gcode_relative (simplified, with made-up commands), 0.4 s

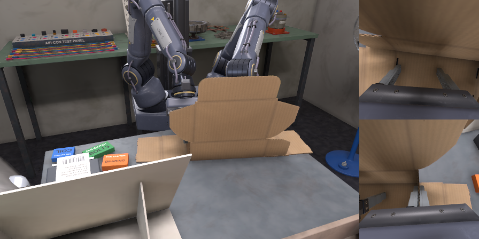R 545 -110 55, 57 -6 -82, -8 -100 2, 3. L 557 51 17, 26 -3 -96, -11 -99 0, 90. Base. Camera 1225 -288 495, -86 20 -47, 22 97 -1

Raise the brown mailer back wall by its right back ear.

T1 G91 G1 X-1.1 Y0.1 Z-0.9 A0.0 B0.0 C0.0 S0.0
T2 G91 G1 X-0.3 Y0.0 Z0.2 A0.0 B0.0 C0.0 S90.0
